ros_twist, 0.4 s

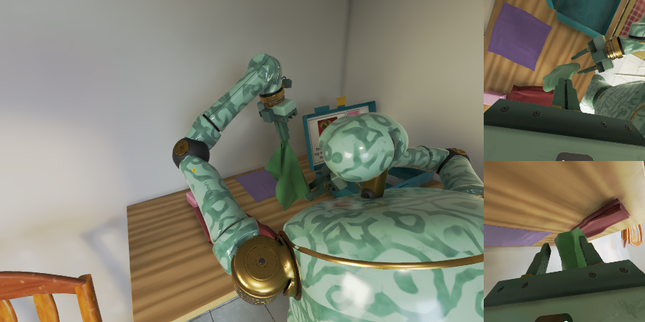R 492 -18 113, 34 69 -64, -90 44 0, 56. L 517 64 313, 16 -30 -94, -90 -44 -1, 2. Base. Camera -150 305 544, 91 -14 -40, -18 -98 -8

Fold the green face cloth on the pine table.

right_twist: {linear: {x: 0.002, y: 0.000, z: 0.001}, angular: {x: 0.00, y: 0.00, z: 0.00}}
right_gripper: {position: 0.030}
left_twist: {linear: {x: 0.000, y: 0.000, z: 0.000}, angular: {x: 0.00, y: 0.00, z: 0.00}}
left_gripper: {position: 0.000}
cmd_vel: {linear: {x: 0.000, y: 0.000}, angular: {z: 0.000}}
